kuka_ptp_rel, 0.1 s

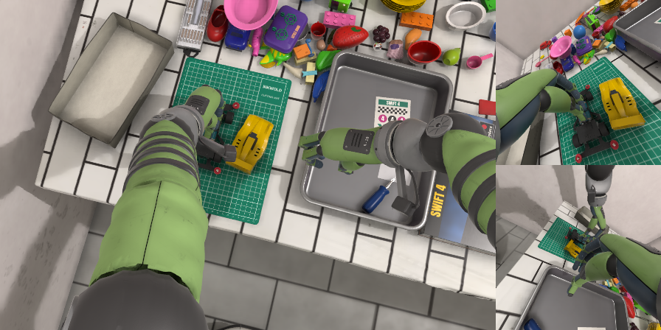R joints -15 52 -7 87 35 39 -102, 661 -14 669, 1 0 -100, 10 99 0, 36, tips 15 16 147, 23 66 144, 6 67 144. L joints -30 60 -45 103 -63 -16 73, 690 221 590, -6 0 -100, -100 1 6, 6, tips 15 -31 146, 23 -52 143, 6 -53 144. Torso joints 268. Camera 454 86 1480, 21 5 -98, 24 -97 0

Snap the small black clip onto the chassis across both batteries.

R: PTP_REL {A1 0.05, A2 0.06, A3 0.03, A4 -0.01, A5 0.02, A6 -0.04, A7 -0.06}
L: PTP_REL {A1 -2.27, A2 1.92, A3 -3.66, A4 -1.00, A5 -10.01, A6 -2.65, A7 12.09}
L: GRIP(4.7)
L: SET_index({index_x 0.0, index_y -0.1, index_z 1.0})
